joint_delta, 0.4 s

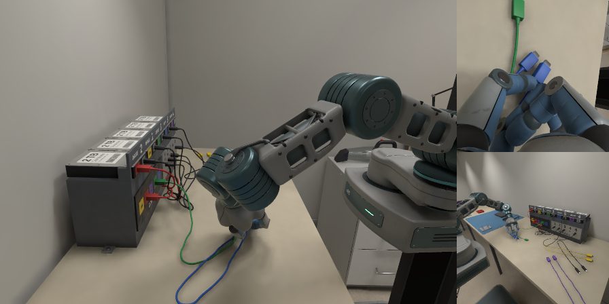R joints -83 69 65 65 69 60 163, 462 56 34, -31 -56 -77, -88 48 0, 0, tips 0 -6 155, -23 0 95, 0 12 157, 16 0 125. Torso joints 575. Base. Camera 574 665 434, -9 -94 -33, -100 8 3

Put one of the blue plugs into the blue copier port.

R528459470513535514471500t500515491i499500503m500481488r504500496 B500500500
